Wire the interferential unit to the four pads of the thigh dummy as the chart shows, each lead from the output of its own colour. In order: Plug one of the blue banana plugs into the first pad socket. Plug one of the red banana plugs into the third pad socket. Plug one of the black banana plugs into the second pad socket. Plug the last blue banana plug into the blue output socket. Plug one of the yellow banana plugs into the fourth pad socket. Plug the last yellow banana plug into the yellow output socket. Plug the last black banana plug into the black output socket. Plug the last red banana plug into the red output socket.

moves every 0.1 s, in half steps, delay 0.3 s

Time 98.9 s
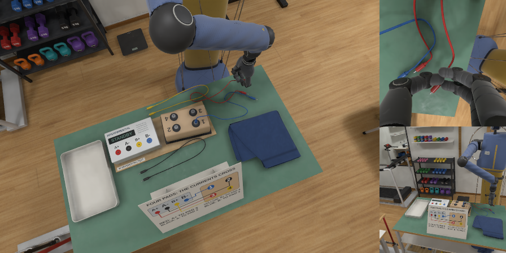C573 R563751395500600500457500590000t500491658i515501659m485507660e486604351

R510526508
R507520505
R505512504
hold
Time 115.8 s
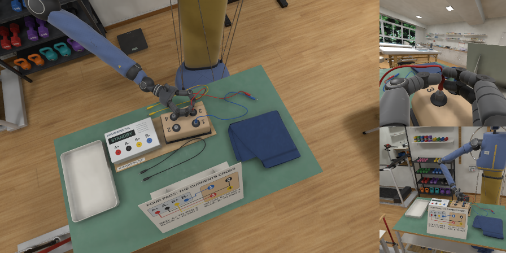C573 R495722342587501450450491414001t500486658i515508661m485512661e349649430

R501520503t500516490i500485490m500485491
R502498501500500500500i500484490
R501498503t500516490
hold
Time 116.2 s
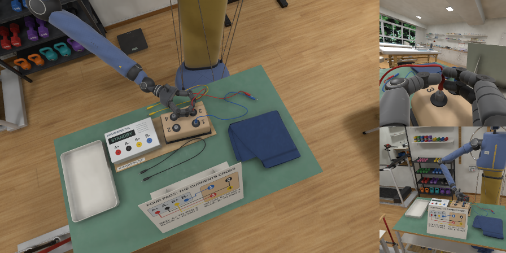C573 R495722342587501450450490414001t500486658i515508661m485512660e350650430

hold
hold
hold
R500502504
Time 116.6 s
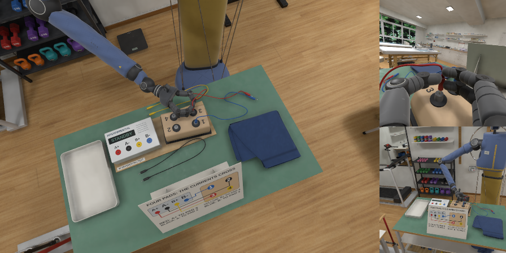C573 R495722342587501450450491414001t500486658i515508661m485511660e349649430

R500504504
hold
hold
R501506503
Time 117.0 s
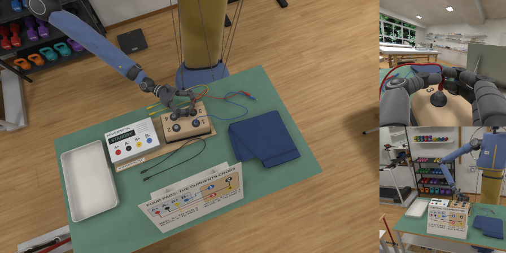C573 R495722342587501450450491414001t500486658i515508661m485511660e350650430

R503510503501500503500
R502514505
R500518504
R500522504
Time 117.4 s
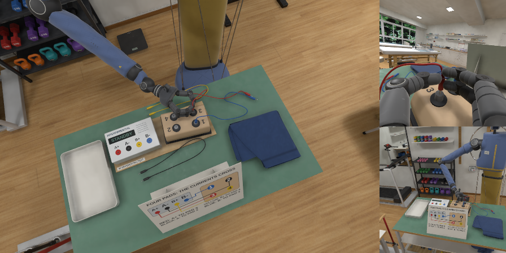C573 R495722342587500450450491414001t500486658i515508661m485511660e350650430

R501498503
hold
hold
hold
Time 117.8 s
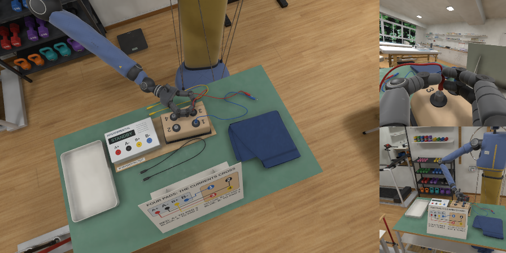C573 R496722342587501450450490414001t500486658i515508661m485512660e349649430

hold
hold
R500500504
hold
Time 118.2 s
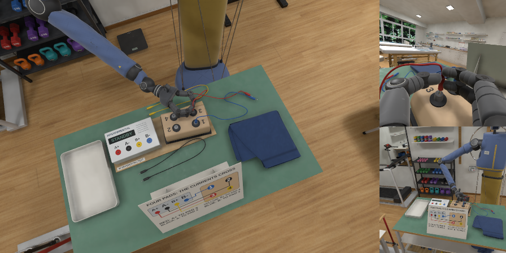C573 R495722342587502450450491414001t500486658i515507661m485511660e349649431

hold
hold
R502498505501498498500
R500494504
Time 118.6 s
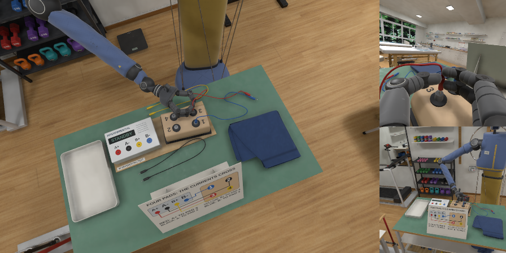C573 R495722342587502450450490414001t500486658i515507661m485511660e349649431

R504492501
R509492499t500514492i500487492m500488493
R511496500t500512493i500489493m500489494
R506500500
R503502503
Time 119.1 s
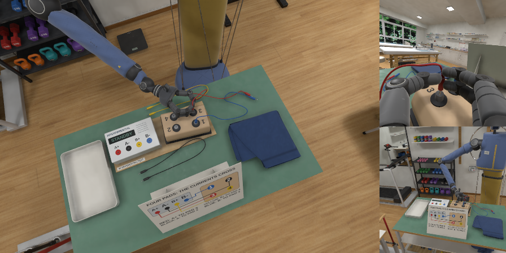C573 R495721342587501451451491413001t500486658i515507661m485511660e349649430

R503504503
R501506503
R499508504
R498510506t500513493i500488493
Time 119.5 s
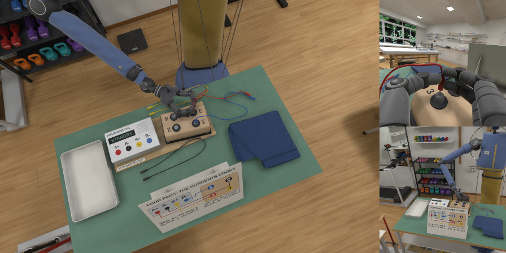C573 R496722342587501451451491413001t500486658i515507661m485512660e350650430

R498510506t500515491i500487492m500487492
R499514504t500516490i500485491m500485492
R501514503t500517489i500485490m500484491
R501516503
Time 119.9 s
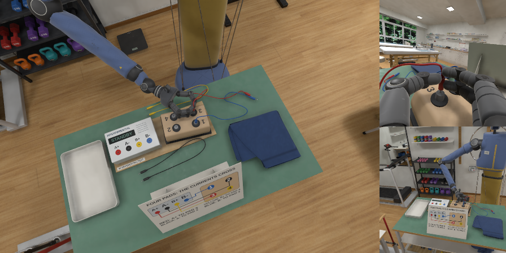C573 R496724342587501451451491413001t500486659i515507661m485512661e350651431

R500520504
R501498503500500500500
hold
hold
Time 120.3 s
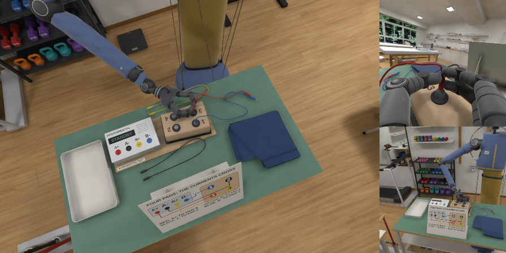C573 R496724342587500451451491413001t500486659i515507661m485511661e351652430

hold
hold
hold
R501494503
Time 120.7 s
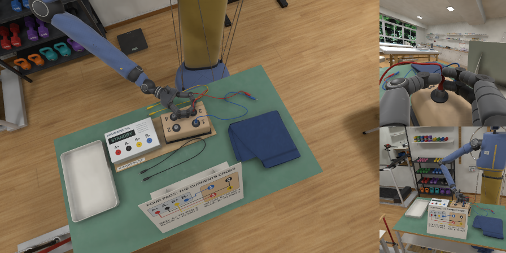C573 R496725342587501451451491413000t500486659i515507661m485511661e351652431

R501498503
hold
hold
hold
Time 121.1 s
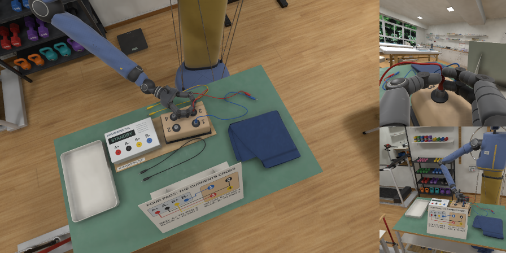C573 R496725342587500451451491413000t500486659i515507661m485511661e351652431

R501504503501502503500
R503508503
R500512504t500516490i500486492m500486492
R500518504t500517489i500485491m500485491
R501520503
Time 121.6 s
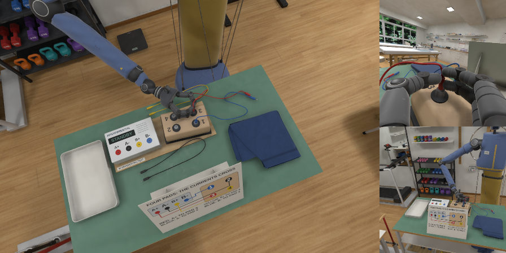C573 R496725342587501450450491414000t500486659i515507661m485511661e351652431

R500524504
R501498503
hold
hold
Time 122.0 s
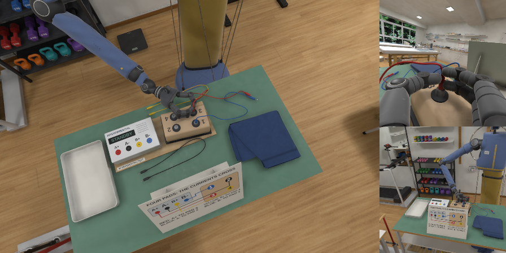C573 R496725342587500450450491414000t500486659i515507661m485511661e351653431

hold
hold
hold
hold
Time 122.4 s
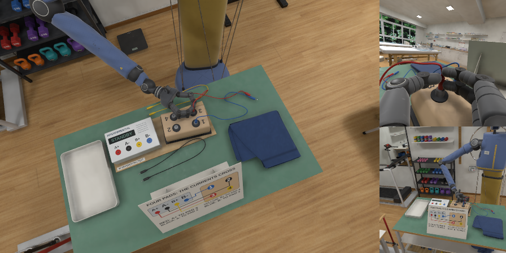C573 R496725342587501450450491414000t500486659i515507661m485511660e351652431

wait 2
R502498505
R502496505
Rm500486492
hold
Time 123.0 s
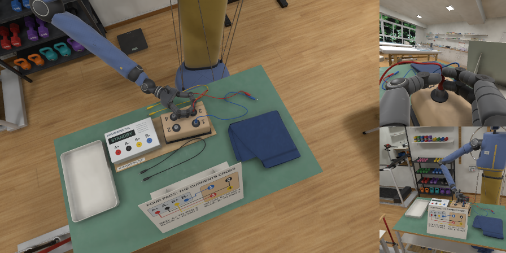C573 R496725342587501450450491414000t500486659i515507661m485511661e351652431

Rt500518488m500485491
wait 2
Rt500515490i500487492m500487492
Rt500506495i500498496m500496496
Rt500496499i500510499m500506499
Rt500491500i500512499m500509499
R502496501t500490501i500513500m500509500
Rt500494501i500507501
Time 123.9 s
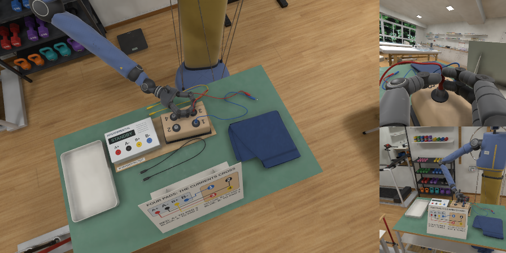C573 R496725342587501450450491414003t500486658i515510660m485513660e350652432

Rt500499500m500502500
hold
hold
hold
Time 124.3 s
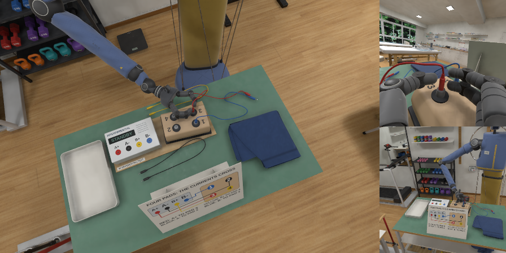C573 R496725342587501450450491414022t500477659i515521660m485521660e350652432

R493492508
R481484510
R464478503
R450476485
R439482448500500504500e482462497
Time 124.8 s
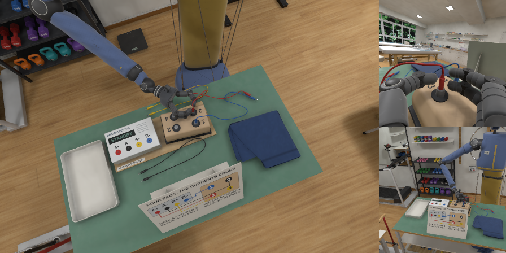C573 R494724343587501450450491414021t500478659i515521660m485521660e349650433

R433490414500500511500e491460479
R433492398501498526500
R437492404503496542500
R439488409503494553500e481432482
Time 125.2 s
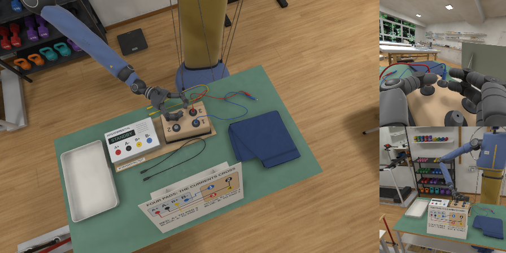C573 R481721333586504450451489414021t500478659i515521660m485521660e345643432

R443486415503494557500e489450485
R447488421504492555500e499464476
R448488424505490553500
R452490425507488552500
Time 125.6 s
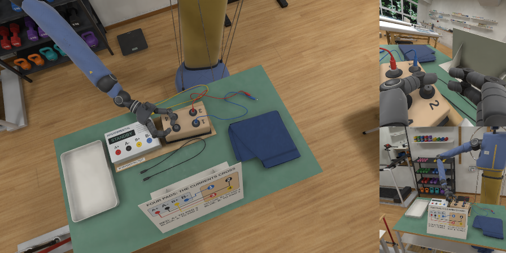C573 R466720310580538454461474412021t500478659i515521660m485521660e342630428

R452488421507486552500
R453490422509484553500
R452490421511482554500
R454492420512482552500e575448385
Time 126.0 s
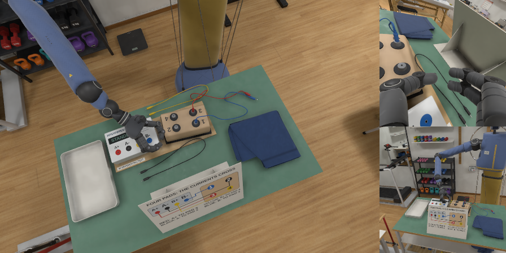C573 R454719294565566463481467408021t500478658i515521660m485521660e345622417

R455500422514480553500
R458508426515478555500
R465518435516478552500
R474526447516480547500
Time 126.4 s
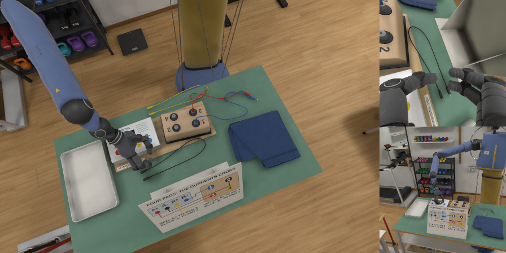C573 R444720279545585475502471404021t500478658i515521660m485521660e359612395

R478532457516480543500
R483542461514482540500
R484558464515484534500
R488570471512488529500
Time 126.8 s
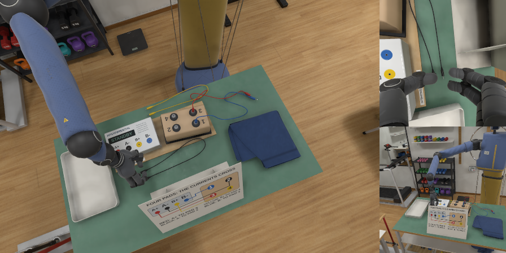C573 R436726268519598491524486404021t500478658i515521660m485521660e383606373

R492564482505492519500e614538457
R497550492
R496526499
hold
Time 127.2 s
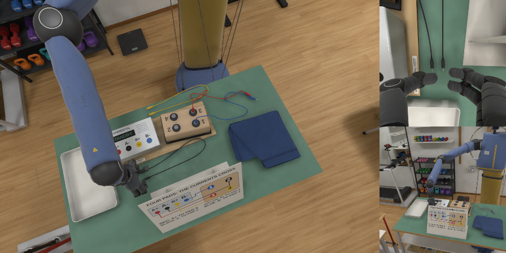C573 R432739261501600501534500406021t500478658i515521660m485521660e409611360

R503498503
hold
hold
hold
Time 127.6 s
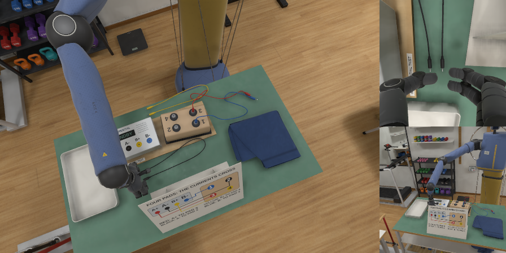C573 R431743261500600500535500406021t500478658i515521660m485521660e411613360

hold
hold
hold
hold
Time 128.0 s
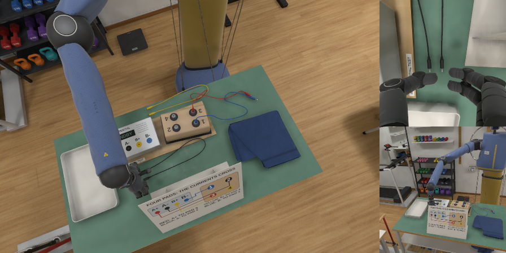C573 R431743261500600500535500406021t500478658i515521660m485521660e411613360

hold
R502494505
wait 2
R503498503
R509508506
R516522508500496500500
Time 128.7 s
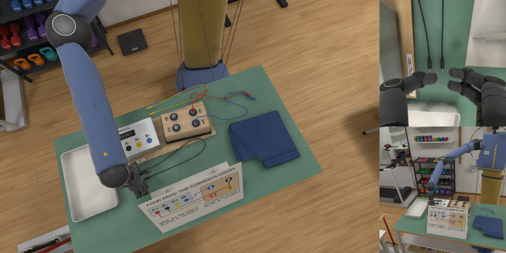C573 R431743261500600500535500406021t500478658i515521660m485521660e411613360

R527542513500492500500
R533558515500490500500
R525554512500492500500
R512542507
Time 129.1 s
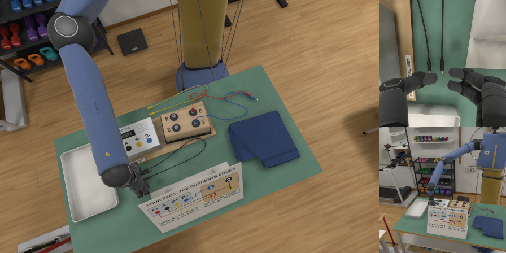C573 R433747261500600500537500407021t500478658i515521660m485521660e414616359

R510526497498498499500
R507516492
R507504488
R508506490
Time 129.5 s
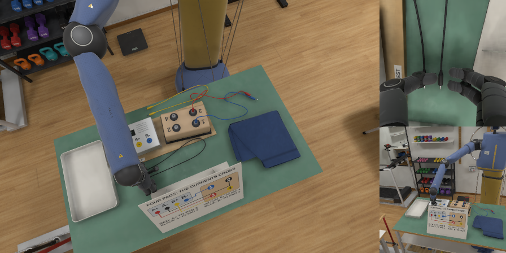C573 R438759262500600501541500409021t500478658i515521660m485521660e420623359

R506510496
R502512501
R498510506t500499501
Rt500498502
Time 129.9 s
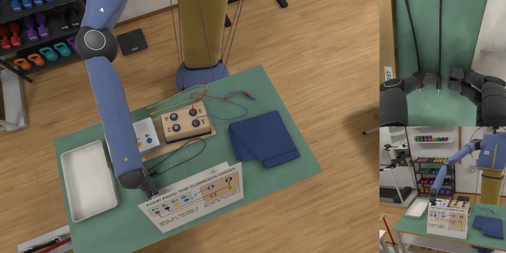C573 R439759260500600501541501409021t500478658i515521660m485521660e427625357

hold
Ri500500501m500500501
R499504508500500500500
hold
